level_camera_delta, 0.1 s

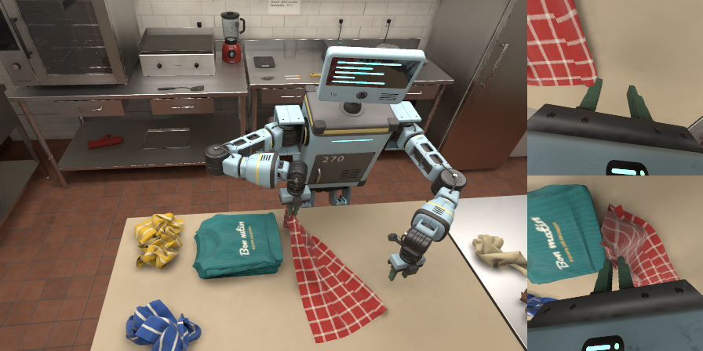R 144 966 863, 0 100 -1, 98 0 21, 11. L 529 1057 641, 0 100 0, 97 0 24, 45. Base. Camera 2004, 2 67 75, 100 -3 0

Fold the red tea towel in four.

R498494502500500500495 L501500494500505500500
